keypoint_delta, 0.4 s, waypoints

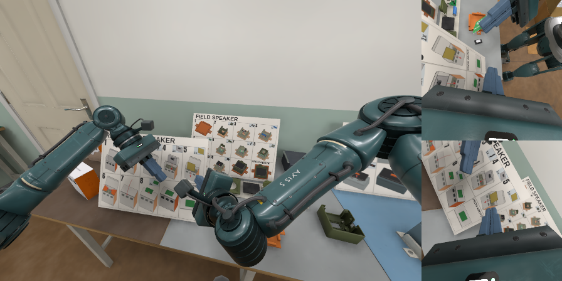R -33 303 286, -37 37 85, 35 -80 50, 0. L -146 303 299, 59 76 -25, -40 0 -92, 0. Base. Camera 515, 0 51 86, 100 0 0

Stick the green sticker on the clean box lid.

R500500500 L500500500 B502532499
